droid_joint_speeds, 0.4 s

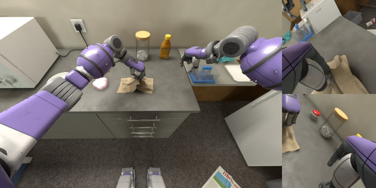R joints 64 61 -53 108 64 -58 12, 503 -227 1063, 10 0 -100, 87 49 9, 23, tips 15 20 124, 15 74 125, 6 43 74, -10 40 66. L joints 66 15 -47 62 78 -81 -62, 518 19 968, 0 -1 -100, 5 100 -1, 0, tips 16 -49 120, 17 -59 126, 4 -52 123, -12 -50 121. Torso joints 526. Base. Head 0 54. Camera 93 0 1412, 58 0 -81, 0 -100 0

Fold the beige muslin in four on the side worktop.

[0.00, 0.00, 0.00, 0.00, 0.00, 0.00, 0.00, 0.76, 0.000, 0.000, 0.000, 0.000, 0.000, 0.000, 0.000, 0.000, 0.000, 0.000, 0.000, 0.000, 0.05, 0.03, 0.02, 0.09, 0.02, -0.08, 0.09, 1.00, 0.000, 0.000, 0.000, 0.000, 0.000, 0.000, 0.000, 0.000, 0.000, 0.000, 0.000, 0.000, 0.000, 0.000, 0.000, 0.000, 0.00, 0.00]
